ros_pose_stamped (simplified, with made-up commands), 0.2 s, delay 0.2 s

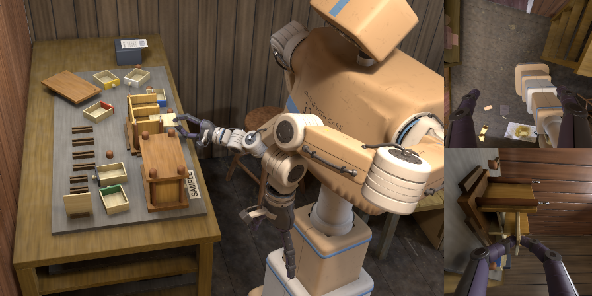R 230 -606 103, 65 -76 4, -3 3 100, 0, tips 0 -9 145, 0 7 146. L 360 196 322, 0 0 -100, 0 -100 0, 126, tips 0 75 146, 0 -74 147. Base. Camera 862 834 1205, -39 -69 -61, -88 46 4
right_pose: {position: {x: 0.2302, y: -0.6059, z: 0.1034}, orientation: {x: 0.650, y: 0.236, z: 0.251, w: 0.677}}
right_gripper: {position: 0.0000}
right_thumb: {thumb_x: 0.0000, thumb_y: -0.0091, thumb_z: 0.1452}
right_index: {index_x: 0.0000, index_y: 0.0073, index_z: 0.1459}
left_pose: {position: {x: 0.3596, y: 0.1959, z: 0.3220}, orientation: {x: -1.000, y: 0.000, z: 0.001, w: 0.000}}
left_gripper: {position: 0.1261}
left_thumb: {thumb_x: 0.0000, thumb_y: 0.0746, thumb_z: 0.1460}
left_index: {index_x: 0.0000, index_y: -0.0741, index_z: 0.1465}
base: {forward: 0.0000, left: 0.0000, turn_left: 0.000}

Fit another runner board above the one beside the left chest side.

right_pose: {position: {x: 0.2651, y: -0.6142, z: 0.1032}, orientation: {x: 0.651, y: 0.236, z: 0.251, w: 0.676}}
right_thumb: {thumb_x: 0.0000, thumb_y: 0.0042, thumb_z: 0.1389}
right_index: {index_x: 0.0000, index_y: -0.0131, index_z: 0.1348}
left_pose: {position: {x: 0.3594, y: 0.1960, z: 0.3221}, orientation: {x: -1.000, y: 0.000, z: 0.001, w: 0.001}}
base: {forward: 0.0000, left: 0.0001, turn_left: 0.000}
